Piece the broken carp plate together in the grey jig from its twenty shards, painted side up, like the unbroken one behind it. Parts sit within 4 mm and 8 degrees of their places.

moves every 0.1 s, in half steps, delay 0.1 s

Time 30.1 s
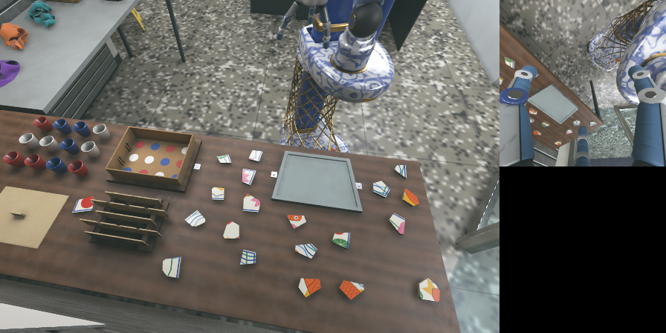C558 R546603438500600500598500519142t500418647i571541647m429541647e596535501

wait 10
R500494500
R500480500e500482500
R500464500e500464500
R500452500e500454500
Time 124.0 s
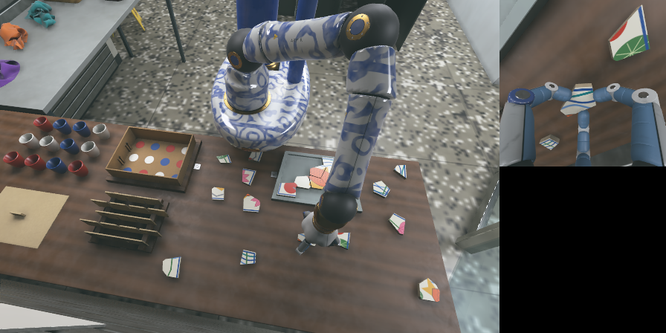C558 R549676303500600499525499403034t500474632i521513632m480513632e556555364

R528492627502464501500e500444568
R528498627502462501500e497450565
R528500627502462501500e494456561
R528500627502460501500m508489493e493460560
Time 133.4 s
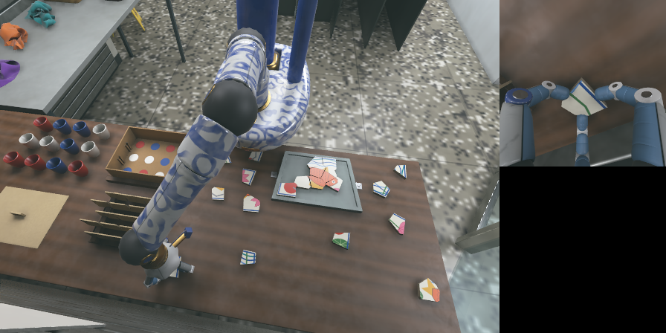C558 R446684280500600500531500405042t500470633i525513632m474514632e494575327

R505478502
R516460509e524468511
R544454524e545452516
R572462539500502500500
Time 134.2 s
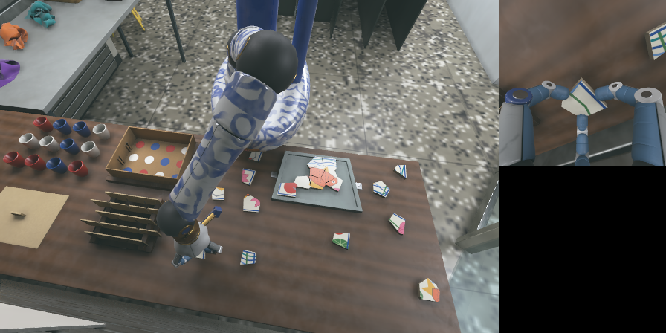C558 R472674294500600499531499405042t500470633i525513632m474514632e513556337

R613498562e571464541
R612498559e567468546
R611500561
R613500562
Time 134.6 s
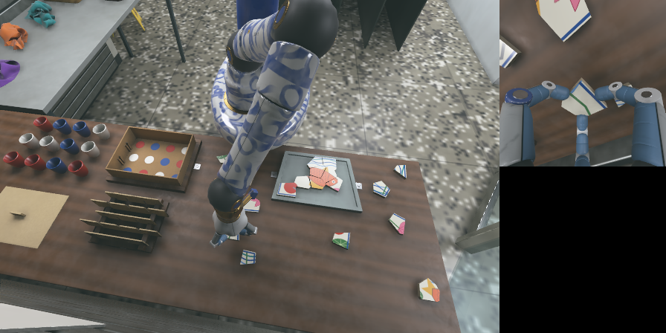C558 R498675308500600500531500405042t500470633i525513632m474514632e527548347

R612500559503500499500
R612500559
R612498559
R611498561e562488561
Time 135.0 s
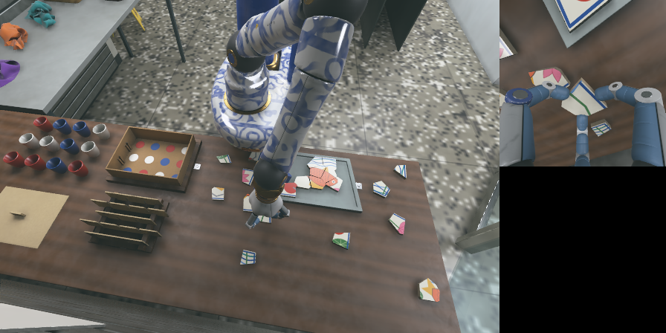C558 R522674321500600501531501405042t500470633i525513632m474514632e538543358

R610498558
R612500559
R612500559
R612500559
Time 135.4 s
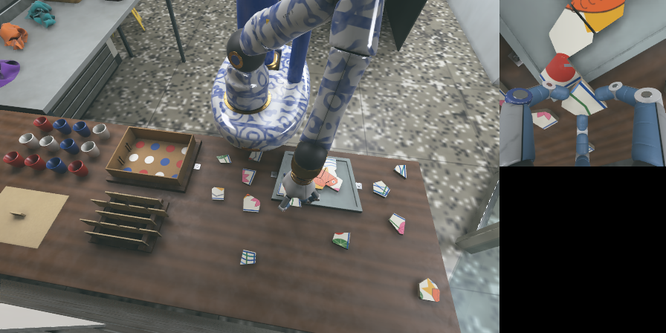C558 R543674332500600501530501405042t500470633i525513632m474514632e551542372

R612500559
R612500559e549512577
R612500559
R608500557
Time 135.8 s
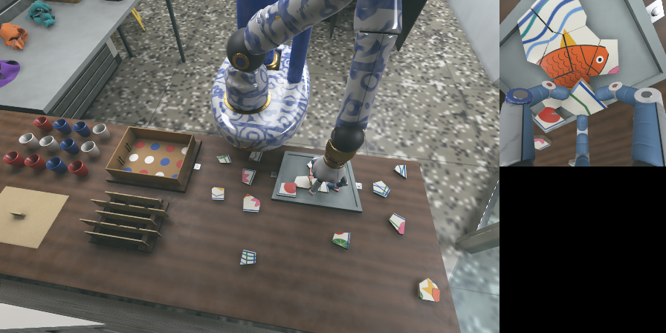C558 R566675345499600502530502405042t500470633i525513632m474514632e561544388

R595504552
R581506543
R558508528
R537510519
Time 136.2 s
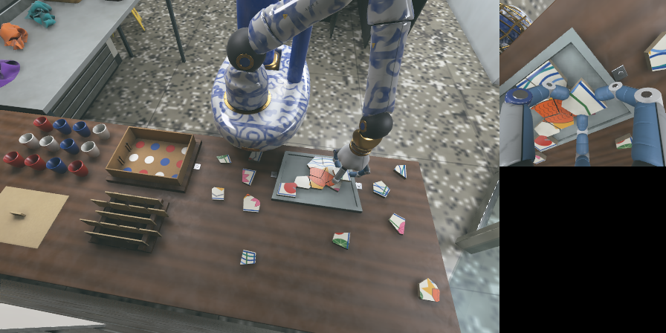C558 R583676354499600502530502405042t500470633i525513632m474514632e567548399

R516508507
Rt500508496i487494494m513495494
R500500500
R500498500
